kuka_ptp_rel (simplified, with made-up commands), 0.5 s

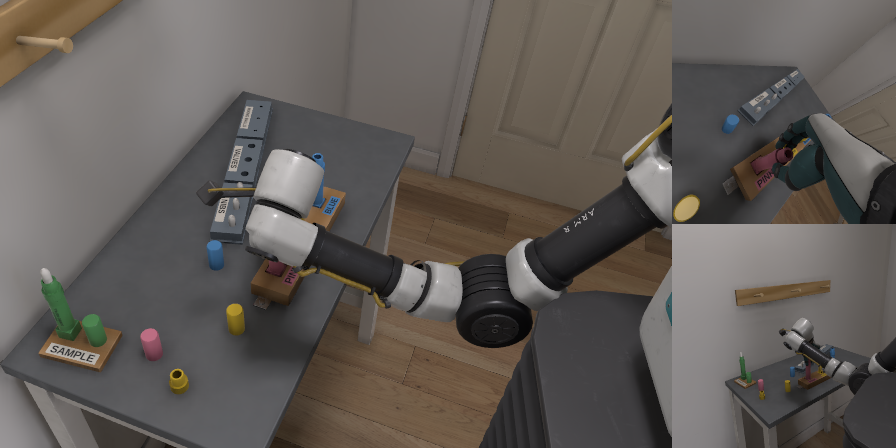R joints 27 -1 88 -38 -101 65, 502 -329 119, -1 -1 -100, 24 -97 0, 18, tips 15 30 124, 24 64 125, 6 64 125, -10 43 56, -22 42 51. Torso joints 343. Base. Camera 377 353 833, 3 -71 -71, -99 -10 5

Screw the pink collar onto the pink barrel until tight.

GRIP(30.3)
SET_thumb({thumb_x -12.3, thumb_y -23.6, thumb_z 4.1})
SET_index({index_x 2.0, index_y 16.0, index_z 2.3})
SET_middle({middle_x 0.9, middle_y 16.9, middle_z 3.4})
SET_ring({ring_x 0.3, ring_y -0.3, ring_z 1.9})
SET_little({little_x -0.2, little_y -0.5, little_z 2.0})
